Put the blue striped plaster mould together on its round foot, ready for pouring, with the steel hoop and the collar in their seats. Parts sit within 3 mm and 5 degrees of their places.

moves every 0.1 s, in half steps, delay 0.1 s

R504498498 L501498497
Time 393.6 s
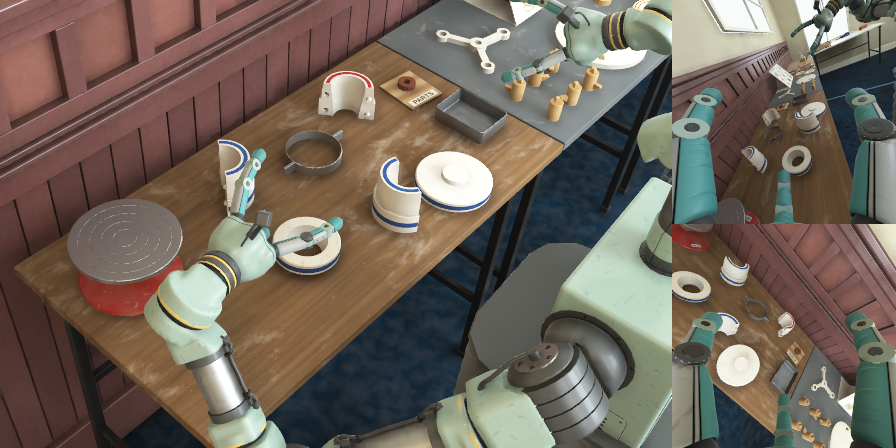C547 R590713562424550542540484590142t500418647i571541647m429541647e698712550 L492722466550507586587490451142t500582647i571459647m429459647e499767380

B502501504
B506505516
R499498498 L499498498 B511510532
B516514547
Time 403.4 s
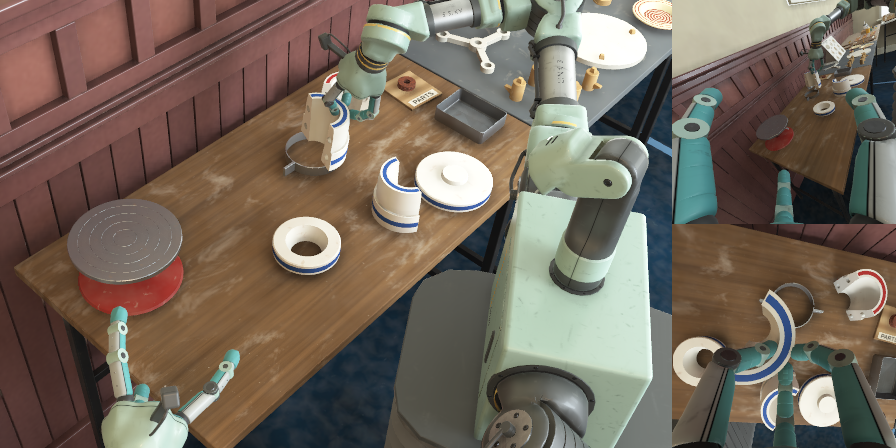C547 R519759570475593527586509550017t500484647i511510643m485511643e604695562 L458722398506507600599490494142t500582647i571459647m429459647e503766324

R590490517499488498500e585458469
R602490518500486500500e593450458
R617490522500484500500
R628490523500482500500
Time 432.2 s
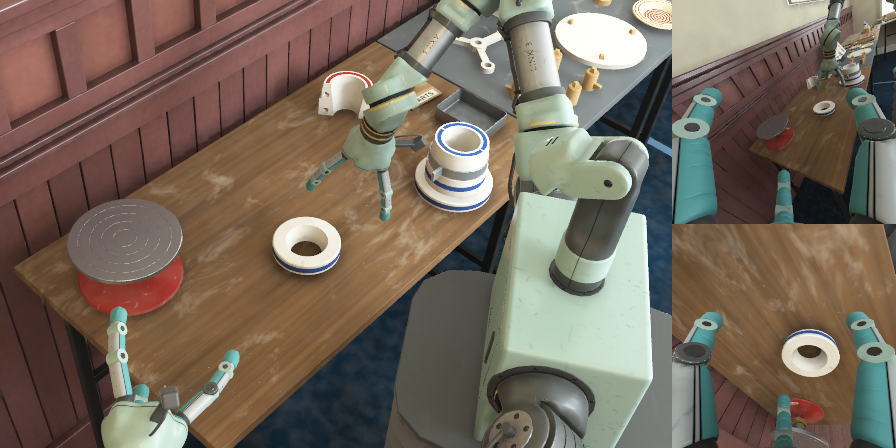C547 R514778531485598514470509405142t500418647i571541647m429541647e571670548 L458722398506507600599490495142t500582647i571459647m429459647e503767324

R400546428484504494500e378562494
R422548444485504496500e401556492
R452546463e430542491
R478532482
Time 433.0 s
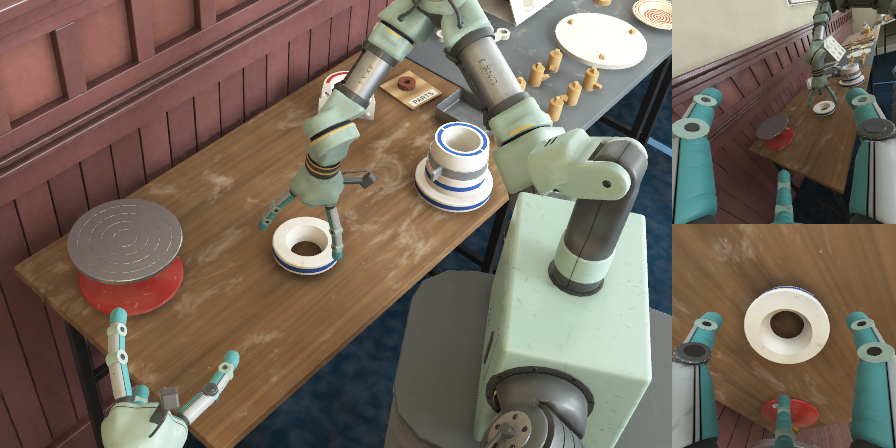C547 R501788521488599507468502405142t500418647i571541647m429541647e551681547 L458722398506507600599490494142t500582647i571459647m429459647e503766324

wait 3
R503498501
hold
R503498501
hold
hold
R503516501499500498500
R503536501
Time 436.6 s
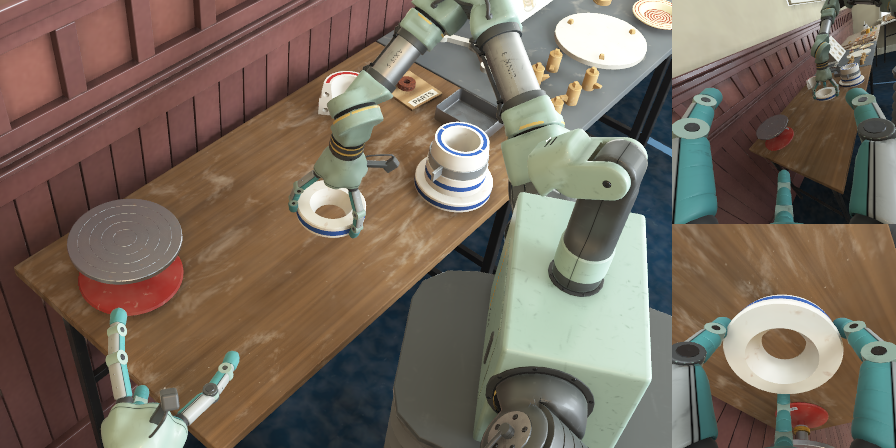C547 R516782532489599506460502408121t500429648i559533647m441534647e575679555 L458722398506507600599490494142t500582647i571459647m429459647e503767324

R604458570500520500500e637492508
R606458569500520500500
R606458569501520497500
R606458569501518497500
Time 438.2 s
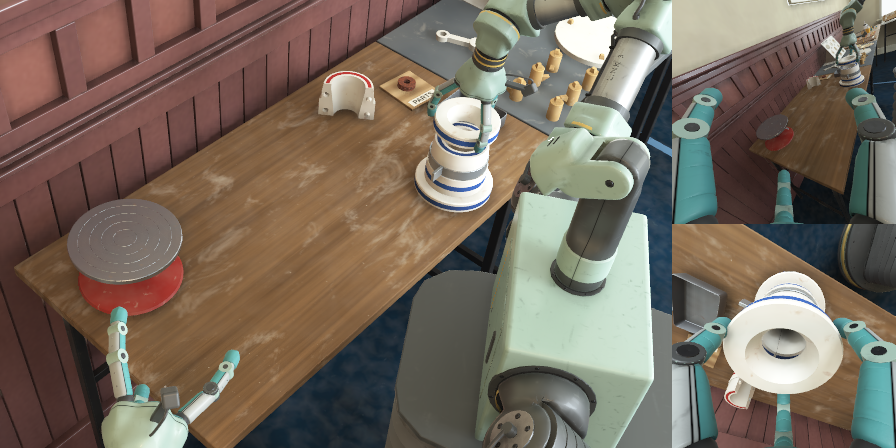C547 R576766574493599509429502429121t500429648i559533647m441534647e632670539 L458722398506507600599490494142t500582647i571459647m429459647e502766324

hold
hold
R501496497
R501498497
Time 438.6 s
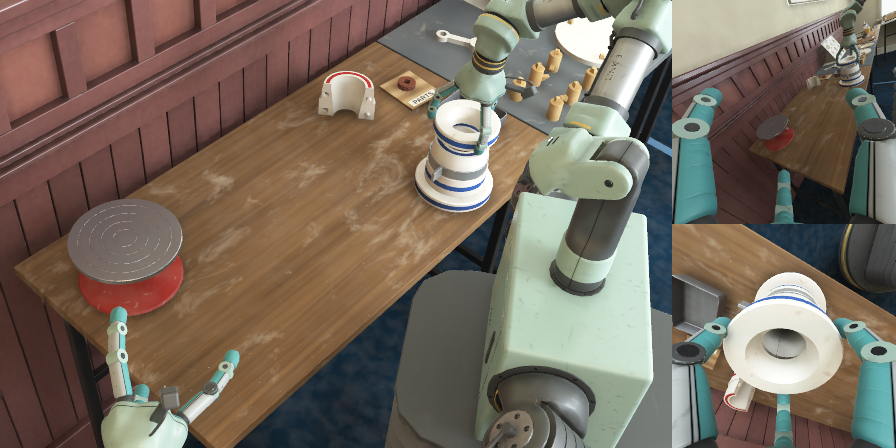C547 R576767573493599510429502430121t500429648i559533647m441534647e632670539 L458722398506507600599490494142t500582647i571459647m429459647e503766324

R498508496
R497518495499500503500
R497524495
R500522496
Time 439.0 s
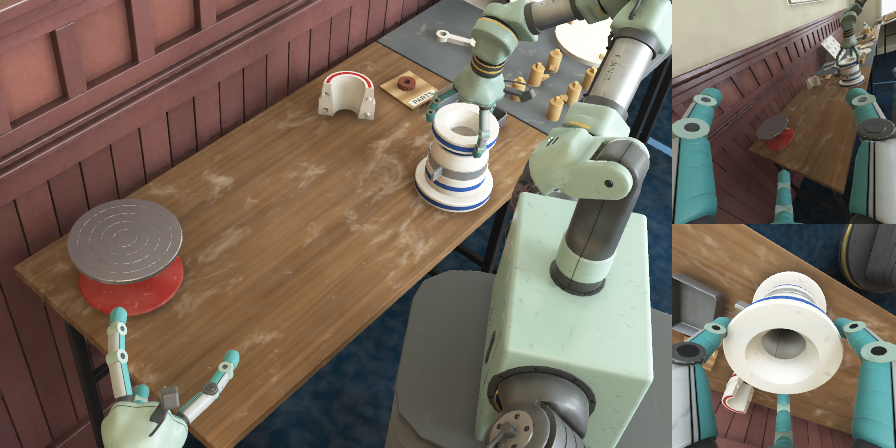C547 R575770573492599509429501429121t500429648i559533647m441534647e632672541 L458722398506507600599490494142t500582647i571459647m429459647e503766324

R501518497500500500500
R501514497
hold
hold
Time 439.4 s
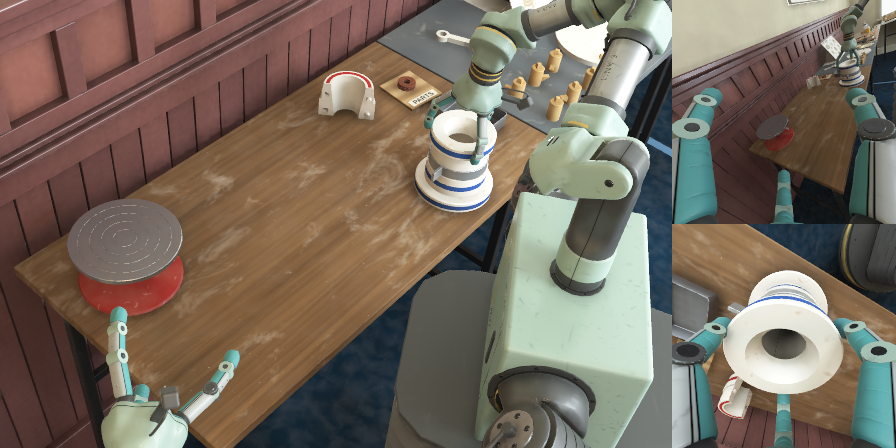C547 R575773573492599509429501429121t500429648i559533647m441533647e631673542 L458722398506507600599490494142t500582647i571459647m429459647e503766324

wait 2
Rt500507501i489495501m511494501
Rt500499500i500500501m500500501
Rt500498500i501501500m499501500
Rt500498500i502501500m498501500
Rt500497500i503502500m498502500
Rt500493500i508505500m493504500
R502496499t500492500i510506500m491506500
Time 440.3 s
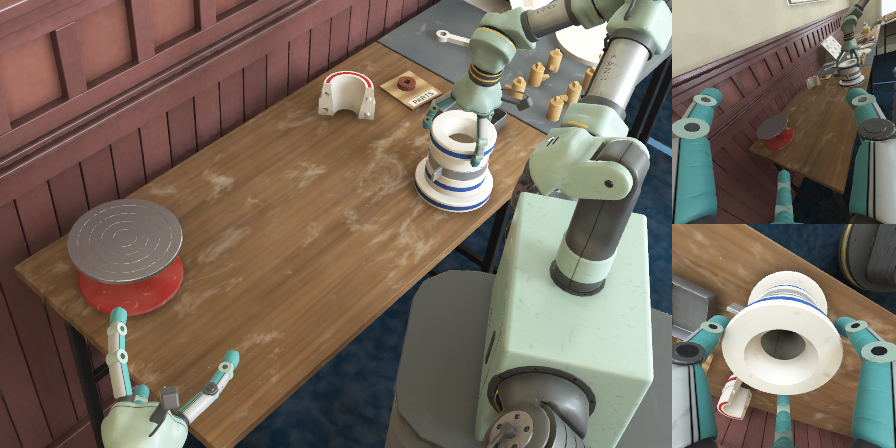C547 R575773573492599509429501429137t500422647i565537647m434537647e631673542 L458722398506507600599490494142t500582647i571459647m429459647e502766324

hold
hold
R502476499i501501500
R499452498
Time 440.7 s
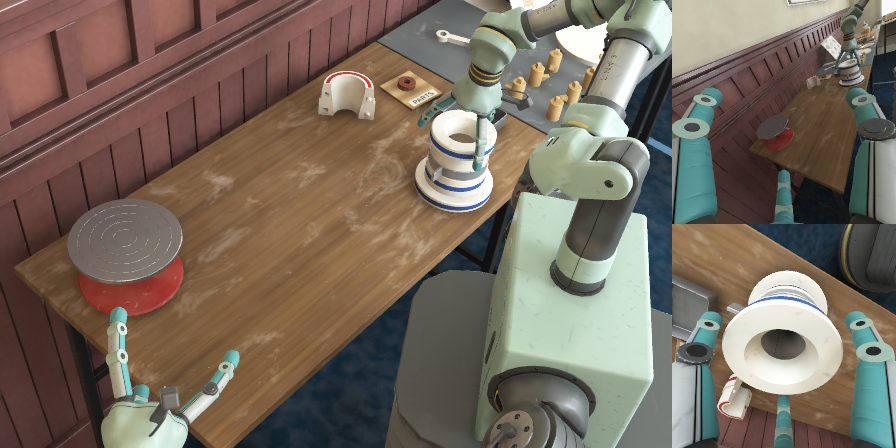C547 R575771573492599509429501430142t500417647i571541647m429541647e631673542 L458722398506507600599490494142t500582647i571459647m429459647e502766324

R490424494503500501500
R473410486505500502500
R445416473509500505500
R420432463512500506500
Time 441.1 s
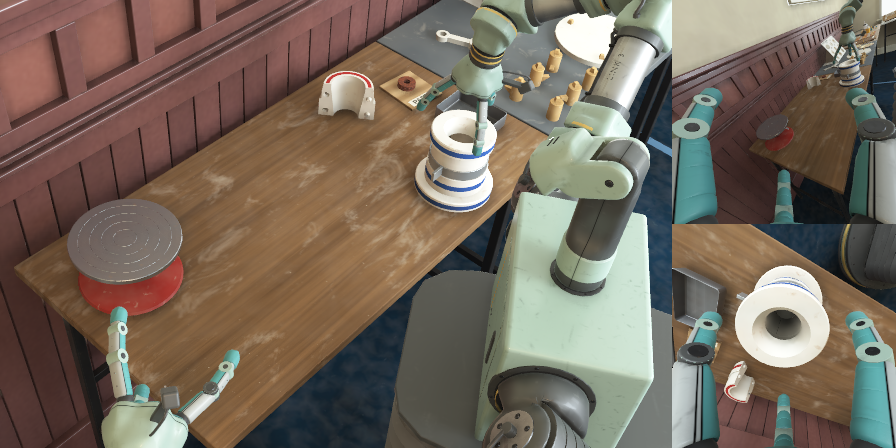C547 R570759571491599512429502430142t500417647i571541647m429541647e631666537 L458722398506507600599490494142t500582647i571459647m429459647e503766324

R402450456515500508500
R396460454517500508500e442482514
R401466454517500508500e445496524
R411470458515500508500
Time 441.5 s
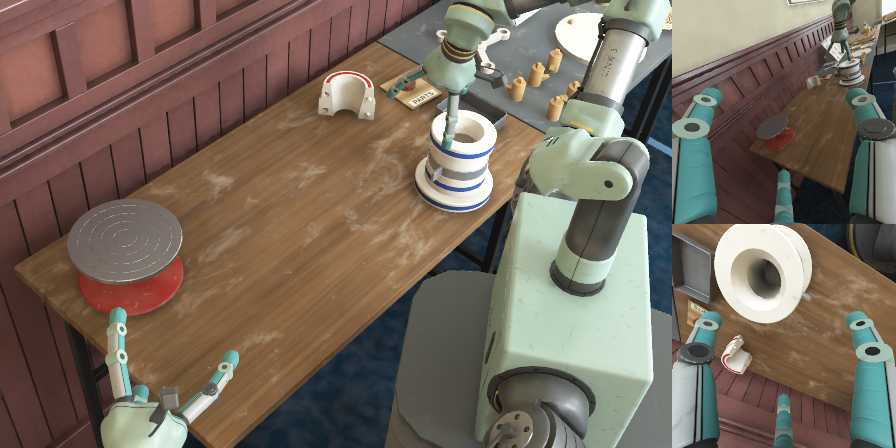C547 R553751564488597521429507430142t500417647i571541647m429541647e622662538 L458722398506507600599490495142t500582647i571459647m429459647e502766324

R433476470511500508500
R455484479507500506500
R477490489
hold
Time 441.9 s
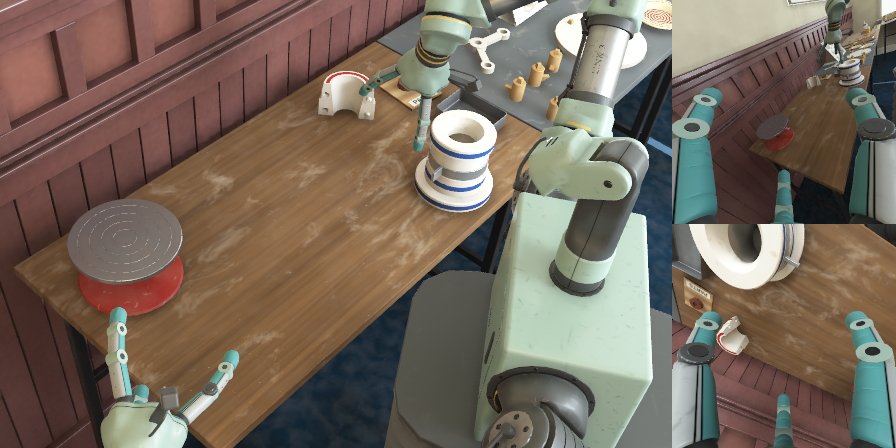C547 R543748560485595527428508431142t500417647i571541647m429541647e615661540 L458722398506507600599490494142t500582647i571459647m429459647e503766324

hold
hold
hold
hold
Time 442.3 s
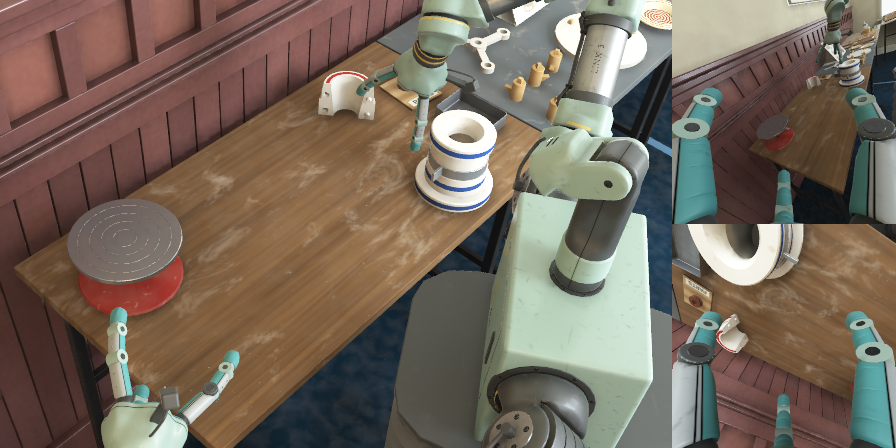C547 R542748560485595527428508431142t500417647i571541647m429541647e615661540 L458722398506507600599490494142t500582647i571459647m429459647e503766324

hold
hold
hold
hold
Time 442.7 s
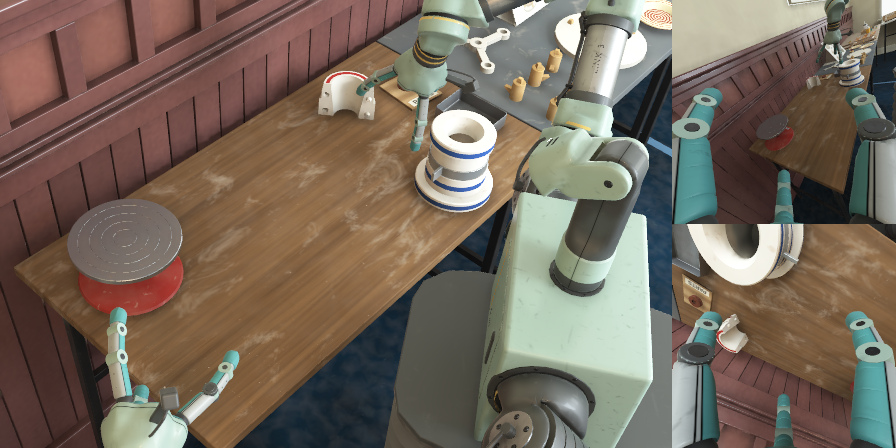C547 R542748560485595527428508431142t500417647i571541647m429541647e615661540 L458722398506507600599490494142t500582647i571459647m429459647e503766324

hold
hold
hold
hold
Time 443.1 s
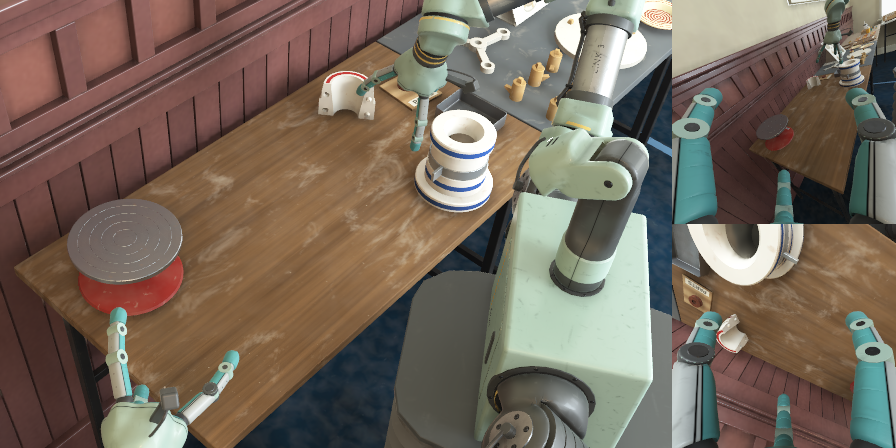C547 R542748560485595527428508431142t500417647i571541647m429541647e615661540 L458722398506507600599490494142t500582647i571459647m429459647e503766324

done
